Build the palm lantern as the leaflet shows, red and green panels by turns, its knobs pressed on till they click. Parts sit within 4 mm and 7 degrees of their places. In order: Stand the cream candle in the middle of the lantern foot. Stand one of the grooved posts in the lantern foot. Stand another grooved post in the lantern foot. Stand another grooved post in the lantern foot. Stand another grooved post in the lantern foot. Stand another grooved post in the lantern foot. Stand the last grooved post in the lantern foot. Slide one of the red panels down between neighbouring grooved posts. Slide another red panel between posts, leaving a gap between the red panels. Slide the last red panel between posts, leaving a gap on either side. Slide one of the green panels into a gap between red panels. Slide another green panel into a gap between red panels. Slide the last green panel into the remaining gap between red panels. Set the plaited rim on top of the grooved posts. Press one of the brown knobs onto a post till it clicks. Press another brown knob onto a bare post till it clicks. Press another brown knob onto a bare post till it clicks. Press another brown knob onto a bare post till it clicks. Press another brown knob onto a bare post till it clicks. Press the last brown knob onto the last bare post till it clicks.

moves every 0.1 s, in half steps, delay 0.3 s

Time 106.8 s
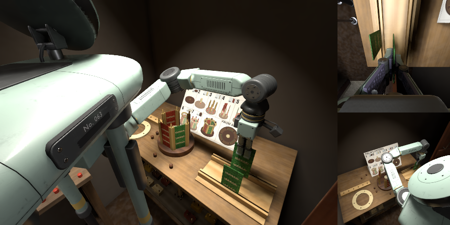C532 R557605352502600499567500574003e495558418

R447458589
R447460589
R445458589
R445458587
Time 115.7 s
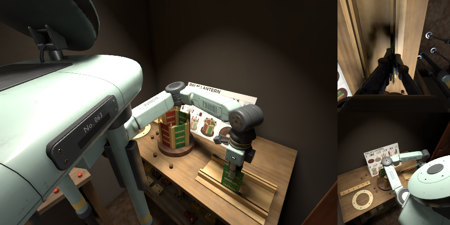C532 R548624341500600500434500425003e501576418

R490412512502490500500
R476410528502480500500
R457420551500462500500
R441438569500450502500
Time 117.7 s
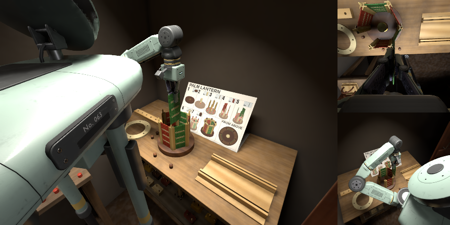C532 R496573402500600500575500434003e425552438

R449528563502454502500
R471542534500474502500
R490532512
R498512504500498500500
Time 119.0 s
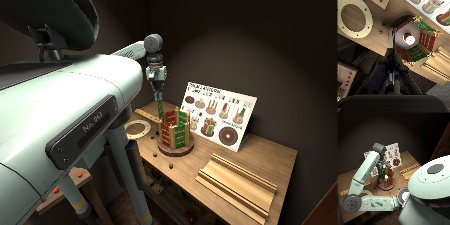C532 R479582423499600501598501479003e396555430

R500598500e474516492
R500600500e482538506
R500594500
R500584500
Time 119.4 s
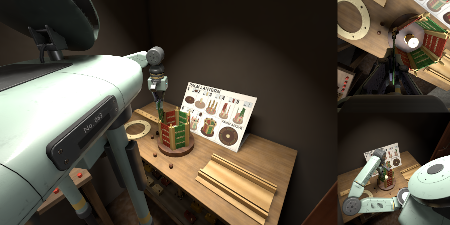C532 R479596423498600501598502479003e393556429

R500564500
R500544500
R500522500
hold
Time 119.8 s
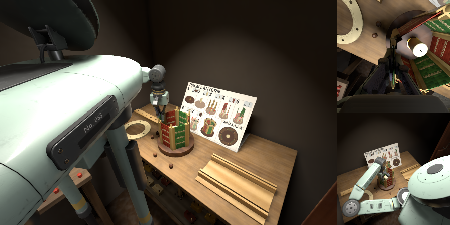C532 R479615423498600501598502479003e391564431

hold
R500502500500500500510
hold
hold
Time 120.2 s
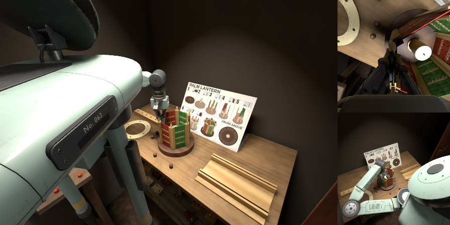C532 R479618423499600501598501479003e390567431

hold
hold
hold
hold
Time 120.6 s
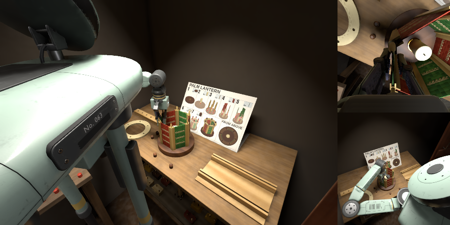C532 R479619423499600501598501479016e390567431

R500474500
R500446500
R500420500
R500410500
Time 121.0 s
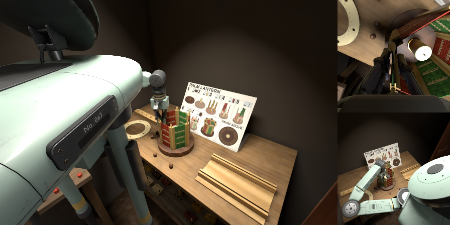C532 R479618423499600501598501479016e390567431

R500420500
R500438498
R500466500
R500488500
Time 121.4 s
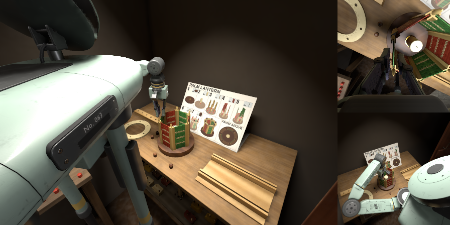C532 R479600423499600501598501479016e391559429

hold
hold
B496503500
B486509500
B472518500
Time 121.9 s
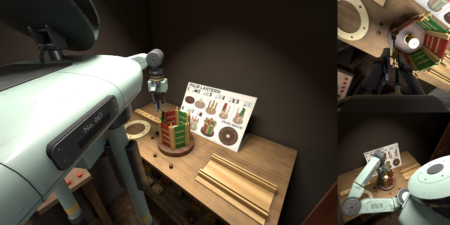C532 R479596423499600501598501479016e392557429

B462525500
B460526501
B466522501
B479514500
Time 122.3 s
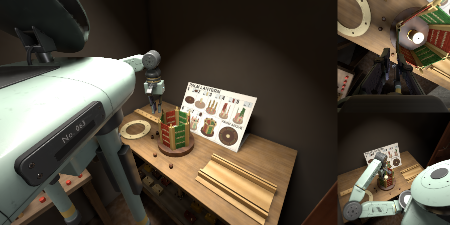C532 R471596414499600501598502479016e384557421

hold
hold
hold
hold
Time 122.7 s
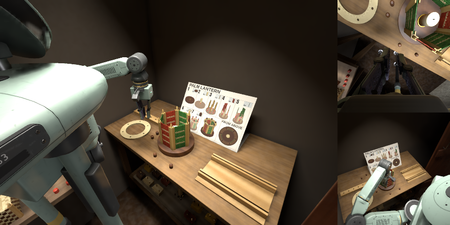C532 R462595405499600501598501479016e375557412

hold
hold
hold
R494520520500500500540
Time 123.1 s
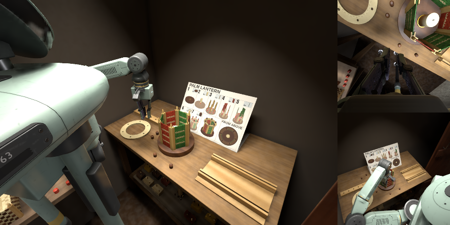C532 R463596406499600501598501479016e376557413

R489540540500500500540
R483560560500500500540e476538500
R481568568500500500537e470514486
R477572572e470516486
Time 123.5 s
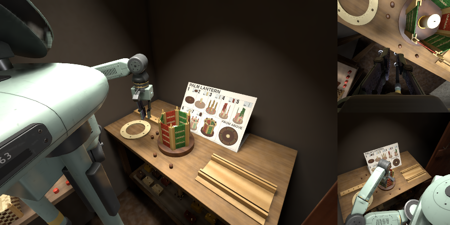C532 R462598409499600501598501479018e376558413

R477572574e476534496
R479574576500500498500e482546502
R479574574
R477574576
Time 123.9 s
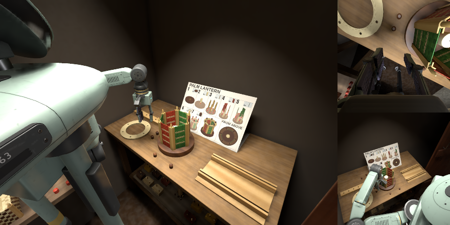C532 R458612423498600500598501479050e370563412

R477574576
R479574574
R481574570
R485566552
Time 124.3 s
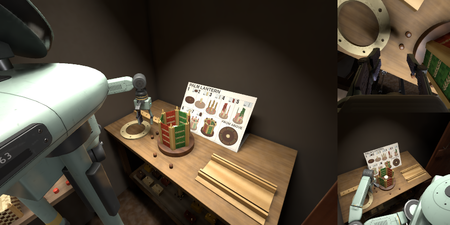C532 R453628438499600499598501479058e368573412

R491556534
R496532516
R500510506
hold
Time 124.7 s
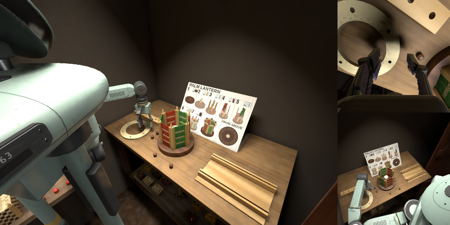C532 R450642451499600499598501479058e368581414

hold
R498512500500496500500
R498526500
R500534500
R500530500
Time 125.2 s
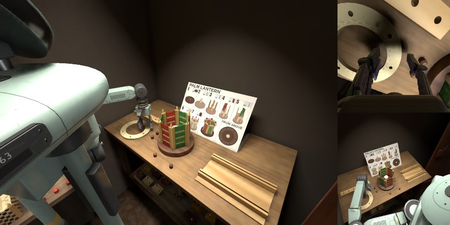C532 R450645452499600500598501479058e368583414

R500518500
hold
hold
R500500500500498500460
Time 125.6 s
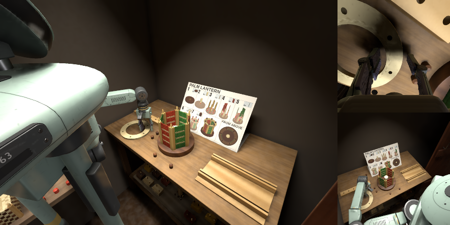C532 R449651452499600500598501481058e368586414

R500500500500498500460
R500500500500500500460
R500500500500500500460
R500500500500500500460
R500500500500500498490
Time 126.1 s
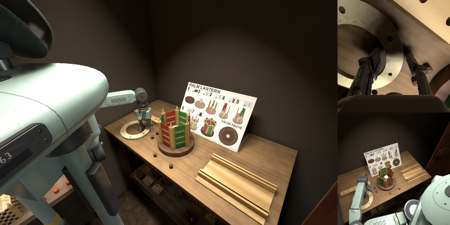C532 R449652452499600500598501482054e368586414

R500500500500500498490
R500502500500500500490
R500502500
hold
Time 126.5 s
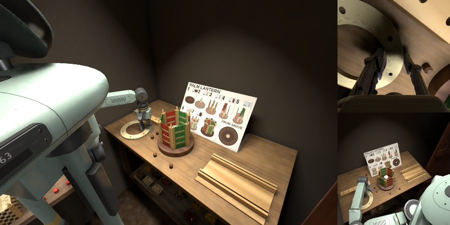C532 R449651452500600500598500481041e368586414

hold
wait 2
R504470498500494500500
R510440496500486500500
R522410494502470500500
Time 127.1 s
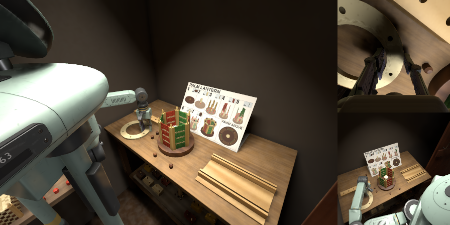C532 R449652452499600500598501481041e368586414

R532400490500456500500
R536396489500448500500
R536396489500446500500
R540394487500444500500
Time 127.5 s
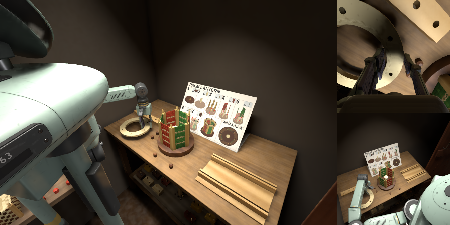C532 R452638451500600501600500497041e370577415

R540394487498444500500
R540396487498444500500
R540398487500442500500
R546424483500432500500
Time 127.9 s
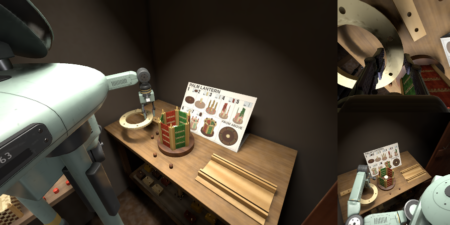C532 R460617449500600500594500535041e377564416

R558444481500416500500e550448499
R564472479500406500500e554476511
R568486479500400500500e558498521
R570494477500396500500e558500519
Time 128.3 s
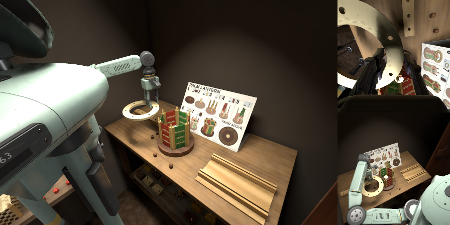C532 R468599446500600500573500568041e384554416

R568498477500400500500e558506521
R554510481500422500500e542512517
R538522487500442500500
R518520496500470500500
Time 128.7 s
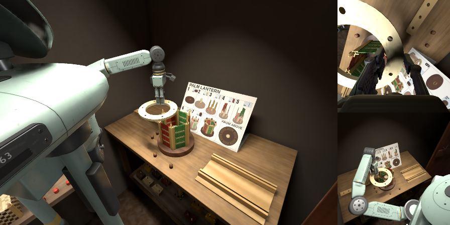C532 R483595441500600500503501600041e399551419

hold
hold
hold
R500508498
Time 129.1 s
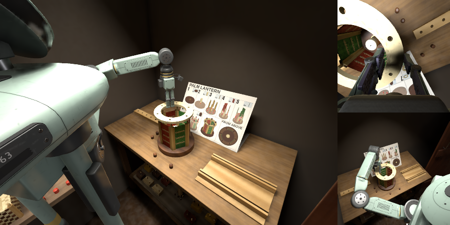C532 R490598439499600500468500595041e403552421

R502516496
R500522496
R500524498
R500528500
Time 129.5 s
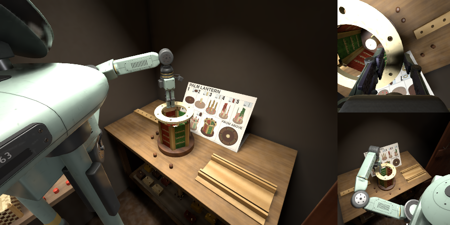C532 R490599438500600500468500595041e403552421

R500528500
R500518500
hold
hold
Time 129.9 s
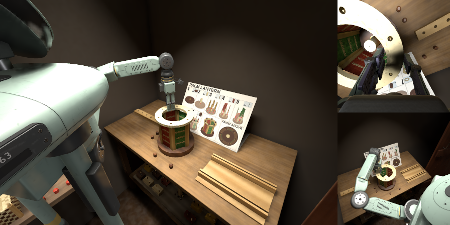C532 R490604438500600500468500595041e402554422

hold
R500500500500500500511
hold
hold
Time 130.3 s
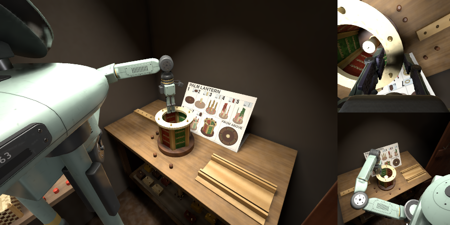C532 R490606438500600500468501595041e402555422

hold
hold
hold
R500472502
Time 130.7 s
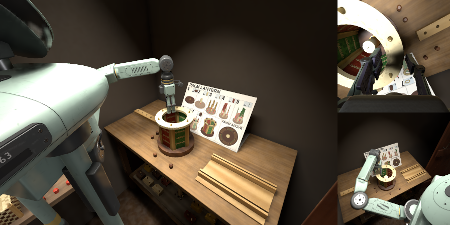C532 R490606438500600500468501595052e402555422

R500450508
R495462540500502500500
R489498576500504500500
R485530596500506500500
R485548594
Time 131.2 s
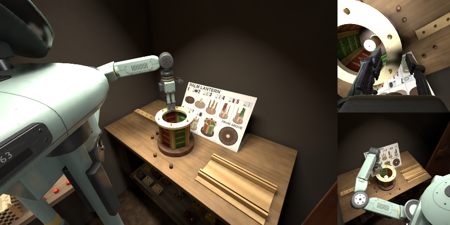C532 R490600439500600500468500595052e403553421

R487562584502504500500
R489572580502504500500
R489576576502504500500
R489578576502504500500
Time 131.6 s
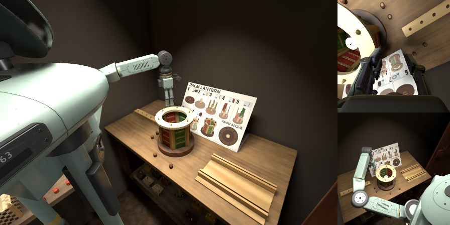C532 R487606458500600499471501596052e405560424

R489578576502504500500
R489578576502504500500
R491580576502504500500
R491578570502504500500
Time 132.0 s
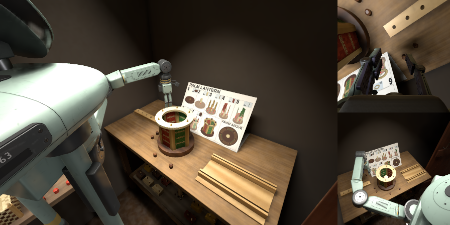C532 R485619472500600499474501597052e408567427

R493572554
R495558536
R498534518
hold
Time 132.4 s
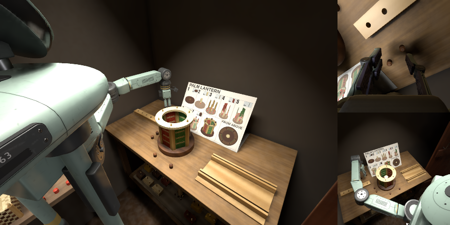C532 R483635487500600499477501597052e414576430

hold
R500500500
R500504500500500500484
R500518500
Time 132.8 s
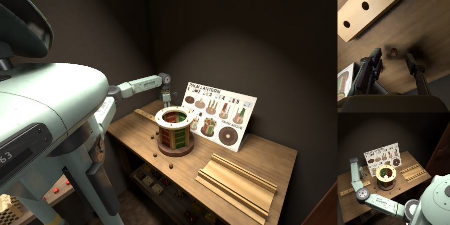C532 R483643492500600499477501597052e417581430

R500532502
R500542502
R500540500
R500524500
